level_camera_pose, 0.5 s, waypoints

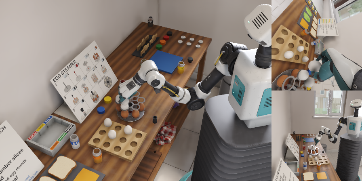R -70 1072 1122, -27 91 31, -77 -1 -64, 22, tips 15 21 124, 15 71 125, 7 45 62, -10 42 56, -22 42 51. Base. Camera 1268, -1 67 74, 100 1 0
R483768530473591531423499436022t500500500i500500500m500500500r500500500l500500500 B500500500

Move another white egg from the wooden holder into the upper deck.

R496776542474591532423500436007t501515497i502485496
